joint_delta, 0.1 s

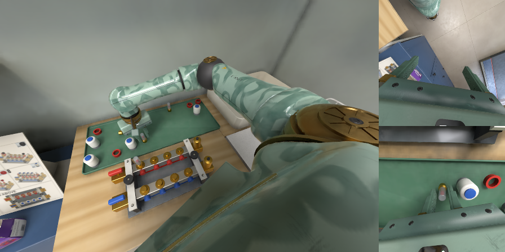R joints 87 26 -98 88 112 -96 97, 494 -120 941, -1 -2 -100, 9 100 -3, 28. L joints 88 119 -68 137 -118 121 -173, 204 463 1123, 1 1 -100, -50 87 0, 110. Torso joints 377. Base. Head -42 50. Camera 110 -51 1410, 48 -43 -77, -67 -74 0

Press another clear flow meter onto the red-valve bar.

R495500500498493505498500 B500500500
